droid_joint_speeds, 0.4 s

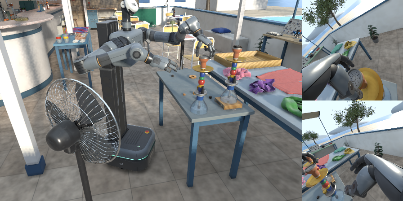R joints -40 70 51 132 95 -45 61, 477 -373 1110, 34 74 -58, 91 -42 -1, 46, tips 17 15 123, 26 78 125, 6 78 124, -13 40 67. L joints 84 16 -48 78 47 -92 54, 640 -118 1120, -1 -1 -100, -98 22 1, 72, tips 16 -3 123, 28 -91 124, 6 -92 125, -13 -41 67. Torso joints 619. Base. Camera 731 -1534 1492, -28 85 -45, 95 30 -1

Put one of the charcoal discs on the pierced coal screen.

[0.00, 0.01, 0.00, 0.00, -0.01, 0.00, 0.01, 0.51, 0.000, 0.000, 0.000, 0.000, 0.000, 0.000, 0.000, 0.000, 0.000, 0.000, 0.000, 0.000, 0.08, 0.08, 0.10, -0.03, 0.05, -0.12, -0.02, 0.24, 0.000, 0.000, 0.000, 0.000, 0.000, 0.000, 0.000, 0.000, 0.000, 0.000, 0.000, 0.000, 0.000, 0.000, 0.000, 0.000]
